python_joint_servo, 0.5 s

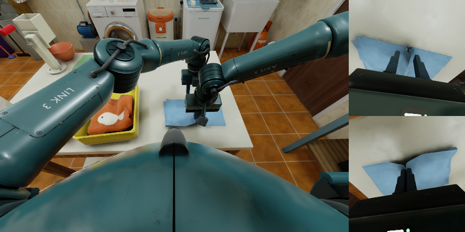R joints 107 27 -124 117 -97 59 -93, 398 -91 933, 15 2 -99, -5 100 1, 3. L joints 88 -18 -117 30 -62 81 48, 523 -86 919, -14 -1 -99, 4 -100 0, 35. Torso joints 440. Base. Head 0 55. Camera 101 0 1356, 57 0 -82, 0 -100 0
right.servo_j([1.868, 0.465, -2.163, 2.043, -1.696, 1.024, -1.615])
right.gripper.move(0.003)
left.servo_j([1.531, -0.322, -2.042, 0.528, -1.074, 1.409, 0.830])
left.gripper.move(0.035)
torso.move(0.440)
base.move(0.000, 0.000, 0.000)
head.move(-0.002, 0.960)

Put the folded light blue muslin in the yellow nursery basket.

right.servo_j([1.862, 0.463, -2.166, 2.039, -1.702, 1.021, -1.613])
right.gripper.move(0.000)
left.servo_j([1.492, -0.339, -2.053, 0.486, -1.086, 1.395, 0.811])
base.move(0.000, 0.000, -0.001)
head.move(-0.003, 0.959)
